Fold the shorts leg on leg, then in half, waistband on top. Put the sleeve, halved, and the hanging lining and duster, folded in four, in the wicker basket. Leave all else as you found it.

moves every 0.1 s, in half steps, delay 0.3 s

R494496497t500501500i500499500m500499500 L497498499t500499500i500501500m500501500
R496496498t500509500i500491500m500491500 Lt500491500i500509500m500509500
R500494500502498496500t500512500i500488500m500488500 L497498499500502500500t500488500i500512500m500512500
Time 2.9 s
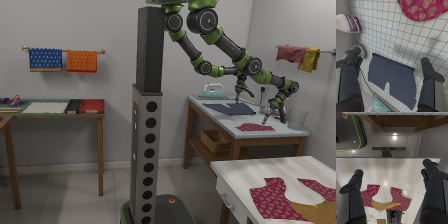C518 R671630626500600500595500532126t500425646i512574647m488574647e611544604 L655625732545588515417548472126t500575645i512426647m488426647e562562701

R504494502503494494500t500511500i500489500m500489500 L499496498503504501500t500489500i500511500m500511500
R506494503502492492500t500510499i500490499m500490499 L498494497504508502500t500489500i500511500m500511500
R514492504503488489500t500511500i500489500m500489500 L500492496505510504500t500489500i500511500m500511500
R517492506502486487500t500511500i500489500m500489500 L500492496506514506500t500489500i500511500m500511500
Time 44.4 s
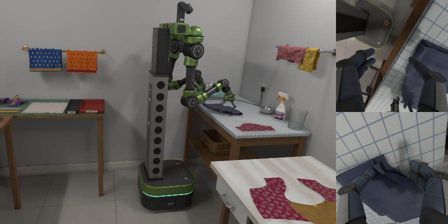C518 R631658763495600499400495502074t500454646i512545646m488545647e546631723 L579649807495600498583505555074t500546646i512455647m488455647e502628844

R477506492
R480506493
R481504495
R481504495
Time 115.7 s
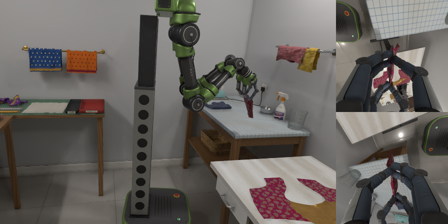C518 R625596626523597507403523503000t500494643i512507645m488507646e532601598 L625597653523597493597477499000t500506643i512493645m488493645e535600688

B445467452
B449470456
B455472460
B462476466
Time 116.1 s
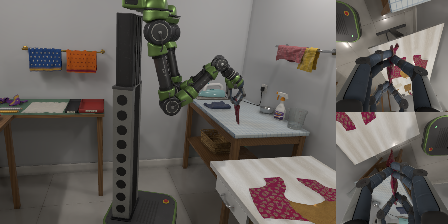C518 R594596591524597504404523518000t500494643i512506645m488507646e499601579 L599596618521597490596477484000t500506643i512493645m488493645e516600668

B469480472
B476485478
B484490486
B493496494
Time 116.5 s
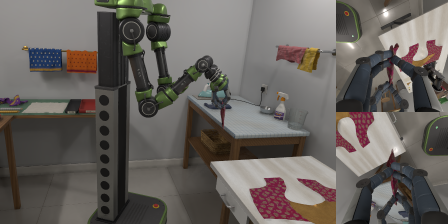C518 R570596571524597501407523528000t500494643i512506645m488507646e475600568 L577596597520597487594477474000t500506643i512493645m488493645e500600655

B500499497
B503500495
B504500490
B505500486
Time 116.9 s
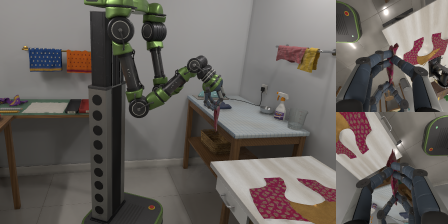C518 R564596566524597500408523530000t500494643i512506645m488507646e468600566 L572596592520597487593477471000t500506643i512493645m488493645e496600652

B506499481
B507499477
B509499472
B511499468
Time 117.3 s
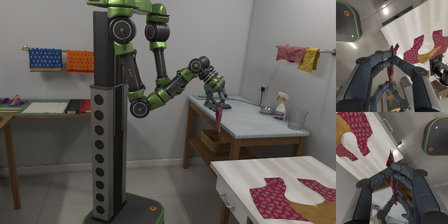C518 R565596561524597499409523534000t500494643i512506645m488507646e468601565 L573597587519597486592477467000t500506643i512493645m488493645e500600649

B512499464
B514499460
B515499456
B516498452
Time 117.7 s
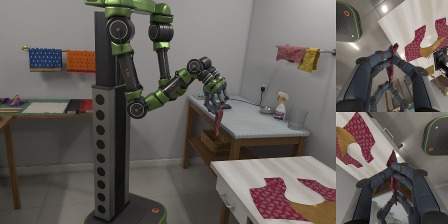C518 R562596550524597497412523541000t500494643i512506645m488507646e467600562 L573597575518597484589477460000t500506643i512493645m488493645e504600644

B517498448
B519498445
B520498441
B521497438
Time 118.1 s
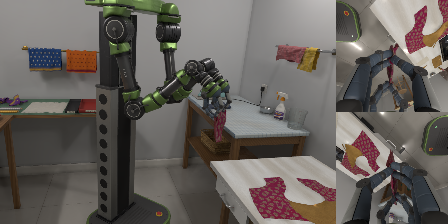C518 R556596529523597494419523555000t500494643i512506645m488507646e463601555 L571597552515597482582477447000t500506643i512493645m488493645e514600630

B522497435
B523497432
B524497429
B525497427
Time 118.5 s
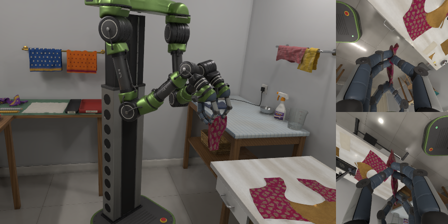C518 R545596506521597489431523569000t500494643i512506645m488507646e459601548 L564597525512597479570477433000t500506643i512493645m488493645e522600613

B526497424
B527497422
B527496420
B527496418
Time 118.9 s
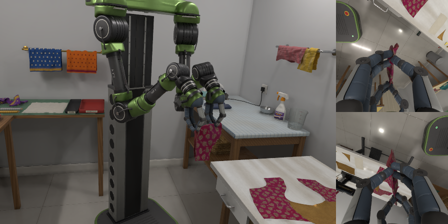C518 R527596481519597485448523582000t500494643i512506645m488507646e452601542 L549597496507597477554477419000t500506643i512493645m488493645e528600591

B528496417
B529496416
B529496414
B529496413
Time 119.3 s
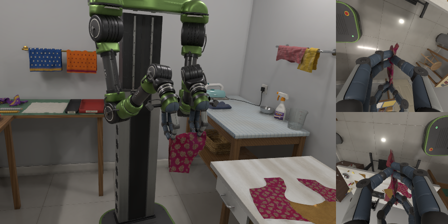C518 R500596459514597481469523592000t500494643i512506645m488507646e442601537 L526597469501597476532477408000t500506643i512493645m488493645e528600565

B529496413
B530496413
B530496412
B530495412
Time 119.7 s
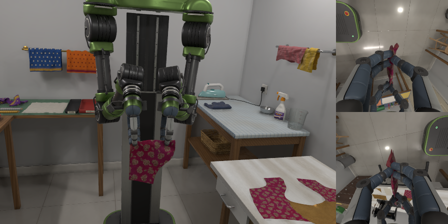C518 R472596445510597478491523597000t500494643i512506645m488507646e434601534 L499597449496597477511477403000t500506643i512493645m488493645e524600546

B529495413
B529496413
B529496414
B529496415
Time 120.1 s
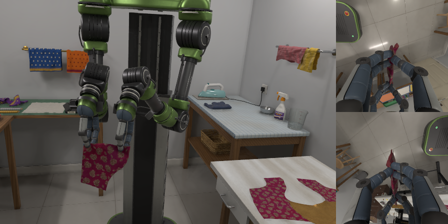C518 R431596438503597476520523595000t500494643i512506645m488507646e419601534 L458597433489597479482477404000t500506643i512493645m488493645e508600515

B528496416
B528497417
B527497419
B527496421
